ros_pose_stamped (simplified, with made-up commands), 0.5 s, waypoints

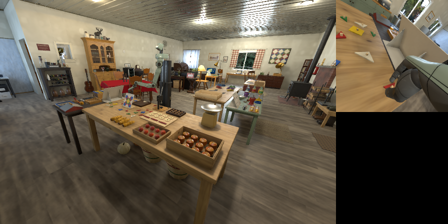R 432 -456 88, 1 0 -100, 70 -71 0, 10, tips 19 36 149, 21 77 150, 8 52 89, -13 48 79. Base. Camera 2020 1599 756, -75 -53 -38, -59 81 3
pose: {position: {x: 0.4318, y: -0.4560, z: 0.0884}, orientation: {x: -0.925, y: -0.379, z: -0.003, w: 0.000}}
gripper: {position: 0.0098}
thumb: {thumb_x: 0.0194, thumb_y: 0.0355, thumb_z: 0.1489}
index: {index_x: 0.0206, index_y: 0.0768, index_z: 0.1504}
middle: {middle_x: 0.0076, middle_y: 0.0521, middle_z: 0.0893}
ring: {ring_x: -0.0132, ring_y: 0.0483, ring_z: 0.0794}
base: {forward: 0.0000, left: 0.0000, turn_left: 0.000}

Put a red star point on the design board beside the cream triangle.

pose: {position: {x: 0.4317, y: -0.5104, z: 0.0664}, orientation: {x: -0.965, y: -0.264, z: 0.000, w: -0.005}}
gripper: {position: 0.0096}
thumb: {thumb_x: 0.0196, thumb_y: 0.0353, thumb_z: 0.1489}
index: {index_x: 0.0205, index_y: 0.0760, index_z: 0.1503}
middle: {middle_x: 0.0074, middle_y: 0.0522, middle_z: 0.0895}
ring: {ring_x: -0.0132, ring_y: 0.0487, ring_z: 0.0786}
base: {forward: 0.0001, left: 0.0000, turn_left: 0.001}
